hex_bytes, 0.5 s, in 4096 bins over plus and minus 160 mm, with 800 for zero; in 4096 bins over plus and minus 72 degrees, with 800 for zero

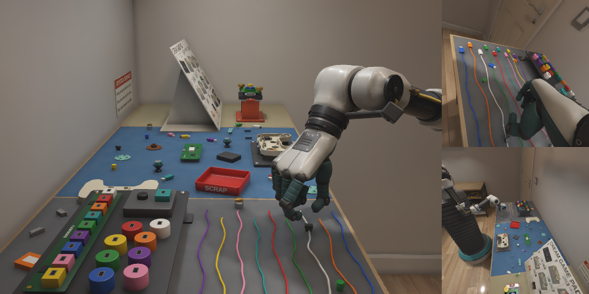R 136 315 602, 3 100 -5, -76 -1 -65, 17, tips 17 25 107, 17 69 108, 6 43 74, -10 40 66, -21 39 59. Base. Camera 372, 0 31 95, 100 0 0

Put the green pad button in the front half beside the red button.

B45A378E38297BB525D7280081F8008087DF800800800800800800800800800800800800800
